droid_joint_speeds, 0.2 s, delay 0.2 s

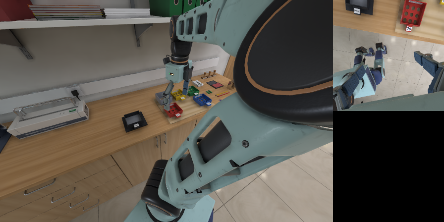R joints -18 -21 -62 109 -19 82 -39, 198 -293 275, 0 0 -100, 0 -100 0, 138. Torso joints 335. Base. Camera -28 70 598, 46 -58 -67, -78 -62 0

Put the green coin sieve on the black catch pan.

[0.01, -0.01, 0.01, 0.00, -0.01, 0.00, 0.01, 0.00, 0.000, -0.032, -0.089, 0.00]
